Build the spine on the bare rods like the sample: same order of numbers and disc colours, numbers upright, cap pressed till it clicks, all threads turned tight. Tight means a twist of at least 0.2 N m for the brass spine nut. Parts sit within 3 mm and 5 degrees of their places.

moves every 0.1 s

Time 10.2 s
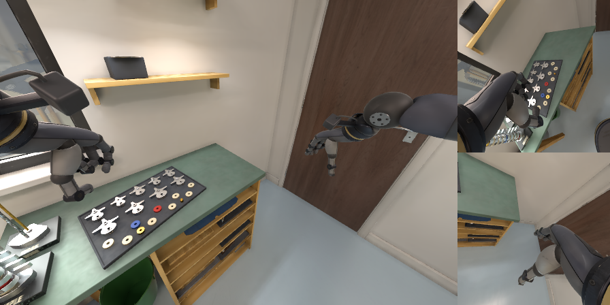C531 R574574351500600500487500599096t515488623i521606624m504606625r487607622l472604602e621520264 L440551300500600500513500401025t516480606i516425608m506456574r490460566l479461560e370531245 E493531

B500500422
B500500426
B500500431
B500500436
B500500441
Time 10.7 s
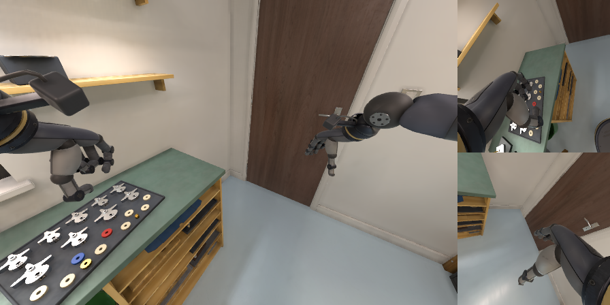C531 R574574351500600500487500599096t515488623i521606624m504606625r487607622l472604602e621520263 L440551300500600500513500401025t516480606i516425608m506456574r490460566l479461560e371531246 E493531

B500500448
R499500500 L499499499 B500500455
B500500463
B500500470
R499499501 B500500479
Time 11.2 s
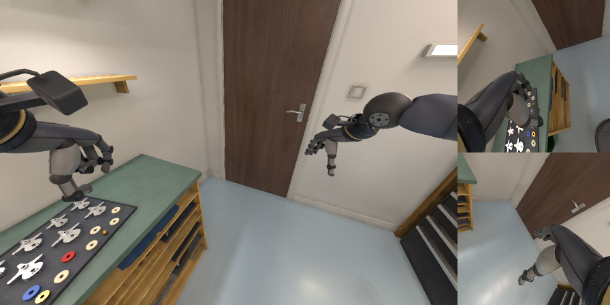C531 R574574351500600500487500599096t515488623i521606624m504606625r487607622l472604602e622520261 L440551300500600500513500401025t516480606i516425608m506456574r490460566l479461560e371531248 E493531

B500500487
R498500500 L499500499 B501500495
B507500499
B517500501
L499501503 B528500501
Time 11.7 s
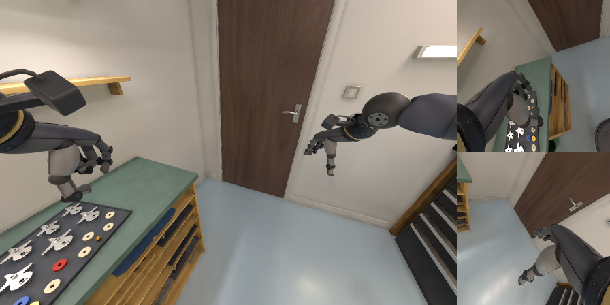C531 R573574352500600500487500599096t515488623i521606624m504606625r487607622l472604602e622520260 L439551300500600500513500401025t516480606i516425608m506456574r490460566l479461560e371531249 E493531

R500502505 B538500501
B547500500
B555500500
B560500500
B564500500
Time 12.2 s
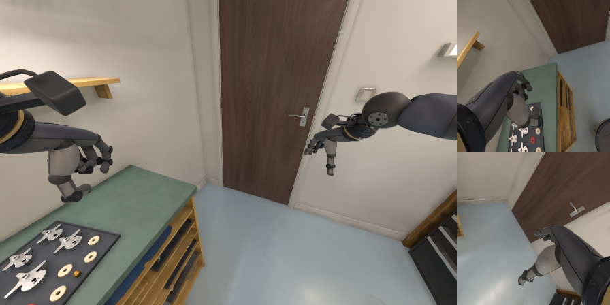C531 R574574352500600500487500599096t515488623i521606624m504606625r487607622l472604602e622520261 L439551300500600500513500401025t516480606i516425608m506456574r490460566l479461560e371531249 E493531

B566500500
B566500500
B563500500
B558500500
B552500500
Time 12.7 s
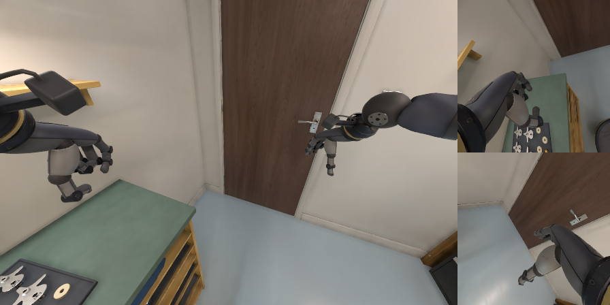C531 R574574351500600500487500599096t515488623i521606624m504606625r487607622l472604602e622519257 L439551300500600499513499401025t516480606i516425608m506456574r490460566l479461560e372531246 E493531

B544500500
B535500500
B525500500
B514500500
B504500502
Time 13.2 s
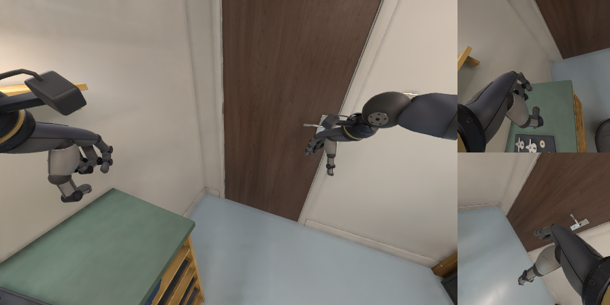C531 R574574351500600499487501599096t515488623i521606624m504606625r487607622l472604602e622519259 L439551300500600499513499401025t516480606i516425608m506456574r490460566l479461560e371531248 E493531

B500500509
B499500520
B500500533
R498501502 B500500544
L498501501 B500500553
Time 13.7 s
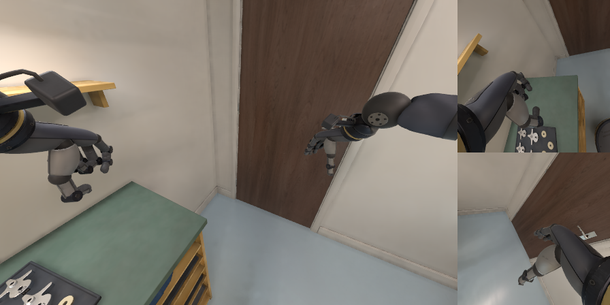C531 R573574351500600500487500599096t515488623i521606624m504606625r487607622l472604602e623519258 L439551300500600500513500401025t516480606i516425608m506456574r490460566l479461560e372531251 E493531

R498499500 B500500560
B500500567
B500500572
L499500499 B500500576
L499500499500499500500 B500500578
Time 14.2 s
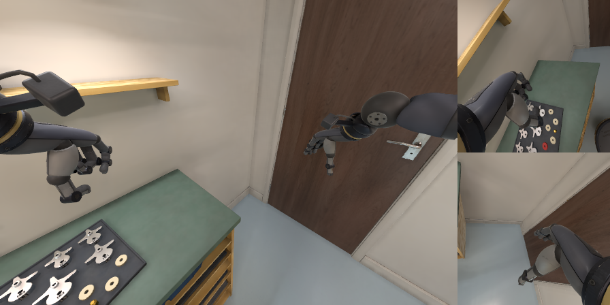C531 R573574352500600500487500599096t515488623i521606624m504606625r487607622l472604602e623519257 L439551299500600500513500401025t516480606i516425608m506456574r490460566l479461560e372531252 E493531

R499500500 B500500578
B500500576
B500500573
B500500568
B500500561
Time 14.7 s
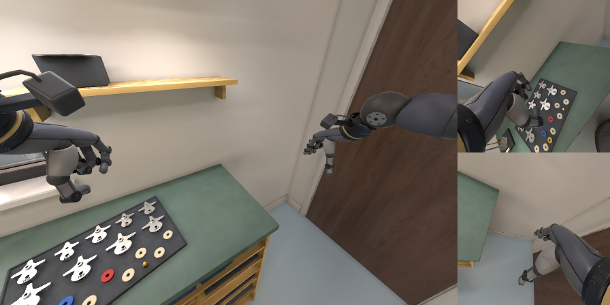C531 R573574352500600500487500599096t515488623i521606624m504606625r487607622l472604602e621519261 L439551299500600500514500401025t516480606i516425608m506456574r490460566l479461560e371531249 E493531

R501500499 B500500552
L501500500 B500500543
B500500533
R502500500 B500500522
L501499501500501500500 B500500511
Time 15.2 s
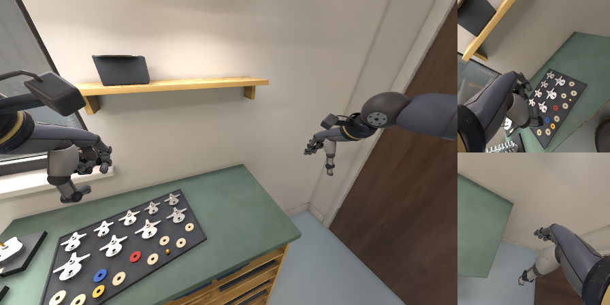C531 R573574352500600500487500599096t515488623i521606624m504606625r487607622l472604602e622519260 L439551300500600500514500401025t516480606i516425608m506456574r490460566l479461560e372531249 E493531

R502500499 L502499501
hold
hold
hold
hold
E504501
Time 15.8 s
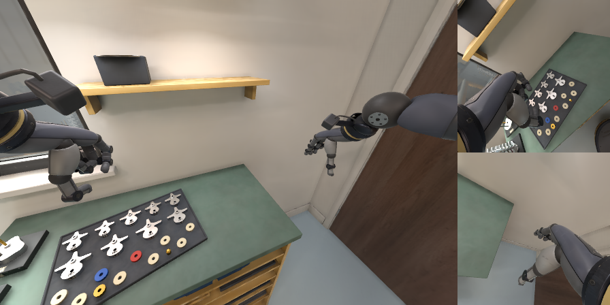C531 R574574351500600500487500599096t515488623i521606624m504606625r487607622l472604602e622520260 L439551300500600500513500401025t516480606i516425608m506456574r490460566l479461560e371531249 E493531

E524503
E555507
E587512
E608515
E612516
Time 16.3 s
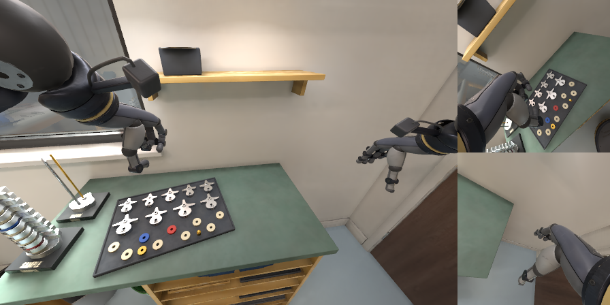C534 R609573323500600500518500598096t515488623i521606624m504606625r487607622l472604602e627518222 L465550315500600500482500402025t516480606i516425608m506456574r490460566l479461560e385530287 E510533

E596513
E564509
hold
hold
hold
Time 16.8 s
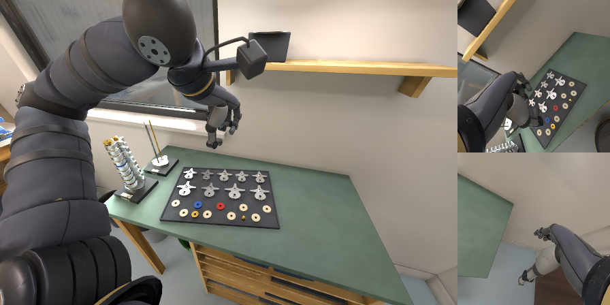C536 R636572280500600500550500586096t515488623i521606624m504606625r487607622l472604602e618517179 L498549321500600500450500414025t516480606i516425608m506456574r490460566l479461560e413529323 E530536

hold
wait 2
L501499500500499500500
L502500501500498499500i500501500
L506507502499495499500
L510517504498492498500
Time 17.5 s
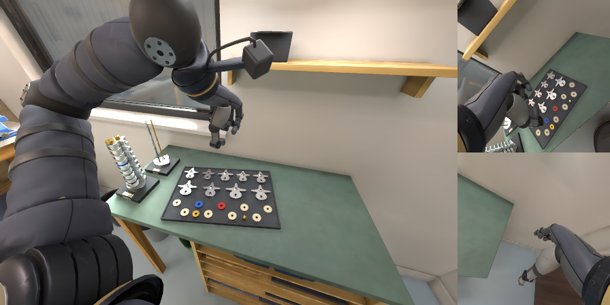C536 R636572280500600500551500586096t515488623i521606624m504606625r487607622l472604602e618517179 L500550322501600499453500412024t516480606i516426608m506456574r490460566l479461560e415529324 E530536

L516529507498488497500
L520538508498483496500
L524545510498480496500
L527550511497478495500e532506516
L528553511498476495500e539506516
